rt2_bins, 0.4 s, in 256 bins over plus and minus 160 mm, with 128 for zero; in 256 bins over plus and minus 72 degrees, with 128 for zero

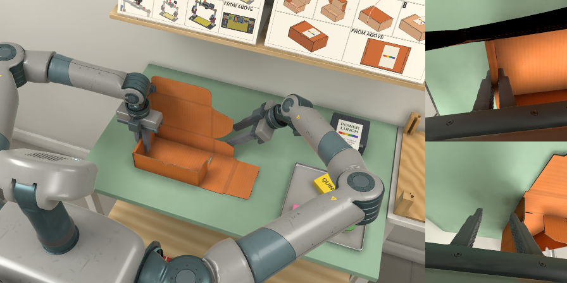R 678 -149 55, 2 68 -73, -100 0 -2, 56. L 555 108 29, 1 2 -100, 0 -100 -2, 9. Base. Camera -221 -387 1157, 60 20 -78, 34 -94 1

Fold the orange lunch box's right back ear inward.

0 96 162 126 145 128 128 144 128 128 128 128 128 128 243 128 128 128
